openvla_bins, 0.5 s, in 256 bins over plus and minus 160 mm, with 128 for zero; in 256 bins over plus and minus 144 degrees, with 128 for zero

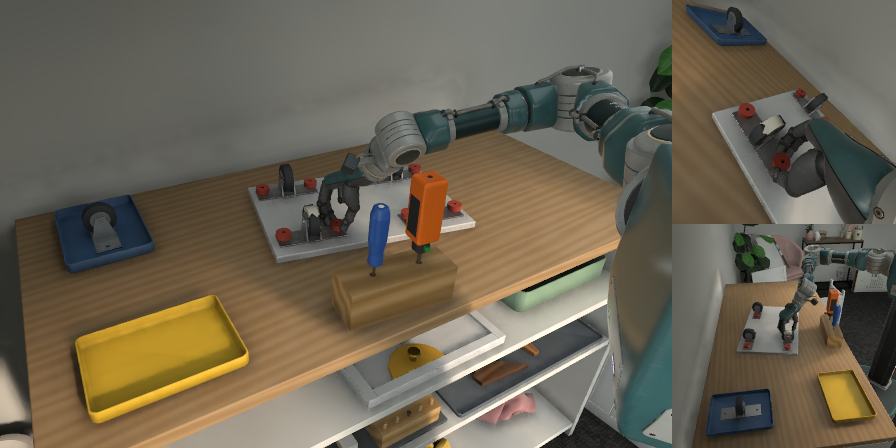R 4 -3 972, -8 88 47, -73 -37 57, 21, tips 18 31 124, 24 65 125, 5 67 125, -9 40 59, -21 40 53. Base. Camera 557, 3 -84 -54

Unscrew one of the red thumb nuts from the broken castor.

128 127 128 128 119 123 66 131 112 133 129 138 130 127 138 131 128 128 130 128 127 129 128 128 128
